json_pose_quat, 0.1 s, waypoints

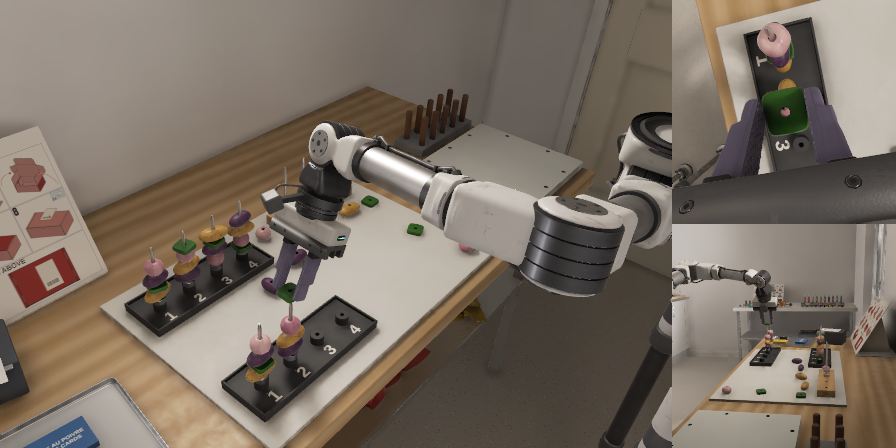R 682 308 1006, 9 41 -91, 98 -22 0, 32. Base. Camera 304 924 1643, 36 -73 -58, -88 -47 5
{"arm": {"position": [0.682, 0.308, 1.006], "rotation": [0.135, -0.761, -0.611, -0.170], "gripper": 0.032}, "base": [0.000, 0.000, 0.000]}

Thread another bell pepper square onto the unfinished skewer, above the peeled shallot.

{"arm": {"position": [0.682, 0.310, 1.003], "rotation": [0.136, -0.761, -0.611, -0.171], "gripper": 0.029}}
